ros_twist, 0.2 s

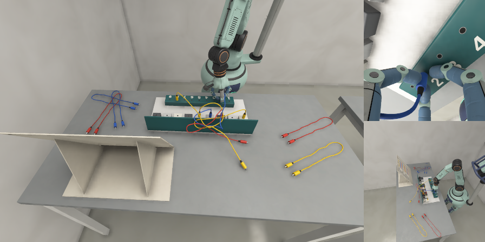R 266 -132 53, 12 16 -98, -99 13 -10, 15, tips 0 -14 131, 16 8 141, -12 8 131. Base. Camera 968 -420 688, -67 6 -74, 11 99 -2

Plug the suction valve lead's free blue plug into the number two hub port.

twist: {linear: {x: 0.005, y: 0.002, z: -0.010}, angular: {x: -0.23, y: 0.08, z: 0.00}}
gripper: {position: 0.000}
thumb: {thumb_x: 0.000, thumb_y: 0.000, thumb_z: 0.000}
index: {index_x: 0.000, index_y: 0.000, index_z: 0.000}
middle: {middle_x: 0.000, middle_y: 0.000, middle_z: 0.000}
cmd_vel: {linear: {x: 0.000, y: 0.000}, angular: {z: 0.00}}
